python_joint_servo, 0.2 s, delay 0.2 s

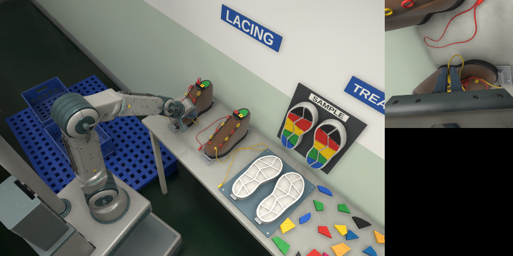R joints 27 1 19 129 -21 9 131, 536 -81 104, 65 -15 -75, -64 44 -64, 7. Torso joints 357. Camera -97 -545 1034, 49 36 -79, 59 -80 0
arm.servo_j([0.470, 0.012, 0.328, 2.255, -0.365, 0.163, 2.279])
arm.gripper.move(0.007)
torso.move(0.357)

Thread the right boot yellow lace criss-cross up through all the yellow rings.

arm.servo_j([0.469, 0.013, 0.329, 2.255, -0.364, 0.163, 2.281])
arm.gripper.move(0.000)
